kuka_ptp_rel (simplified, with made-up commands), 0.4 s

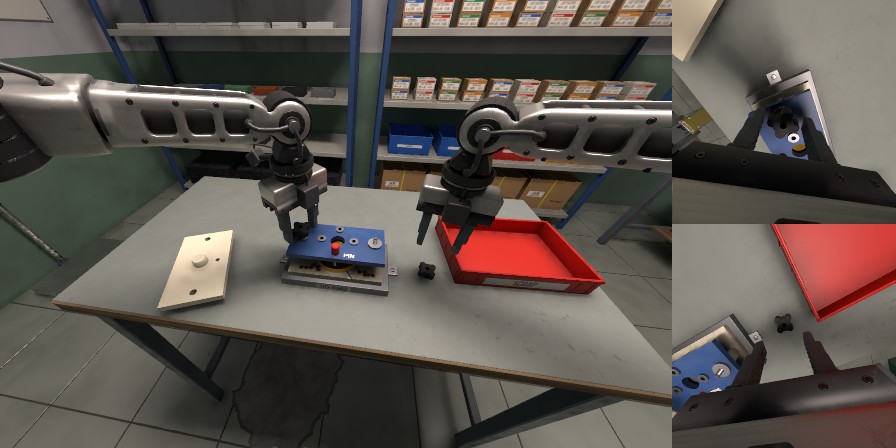R joints 108 45 -105 106 -78 84 -100, 431 -184 102, 0 0 -100, -37 -93 0, 52. L joints 106 25 -104 92 -76 82 -69, 463 80 102, 1 0 -100, 74 -68 0, 52. Torso joints 367. Base. Head 1 40. Camera 125 2 400, 76 2 -64, 2 -100 0

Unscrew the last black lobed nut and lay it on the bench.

R: PTP_REL {A1 0.08, A2 -0.03, A3 0.04, A4 -0.03, A5 0.08, A6 0.09, A7 0.00}
L: PTP_REL {A1 -1.51, A2 0.27, A3 2.19, A4 -0.01, A5 -1.53, A6 1.70, A7 -41.65}
L: GRIP(12.3)
